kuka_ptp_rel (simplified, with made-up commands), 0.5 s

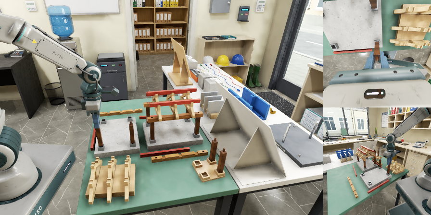R joints -28 1 16 131 1 50 28, 289 228 166, -3 -1 -100, 27 -96 0, 17. Torso joints 524. Base. Camera 606 -452 637, -6 87 -49, 100 7 0

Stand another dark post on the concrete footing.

PTP_REL {A1 -0.11, A2 1.41, A3 0.10, A4 1.05, A5 -0.45, A6 -2.25, A7 0.47}
GRIP(0.0)
